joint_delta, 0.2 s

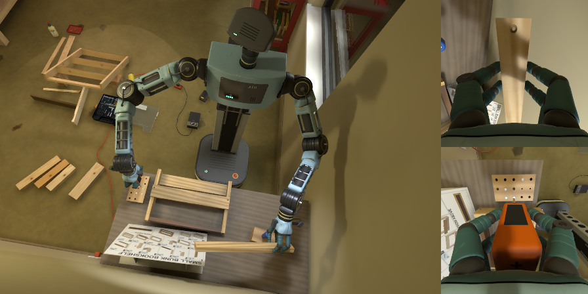R joints 49 65 -58 82 -106 82 14, 486 -433 226, 0 0 -100, -100 1 0, 34, tips 19 -24 130, 19 26 131, -19 24 131, -19 -23 130. L joints 44 33 -40 83 27 -54 -133, 705 234 330, 79 -6 -61, 61 27 75, 30, tips 19 22 130, 19 -25 130, -19 -25 131, -19 22 130. Torso joints 891. Base. Camera 795 -77 1441, -41 2 -91, -13 99 8

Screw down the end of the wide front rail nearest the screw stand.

R499500500502499499502485t499539479i501444449m501446452r501552458 L498501502502501502501486t500461478i500556448m500555447r500448453 B500500500
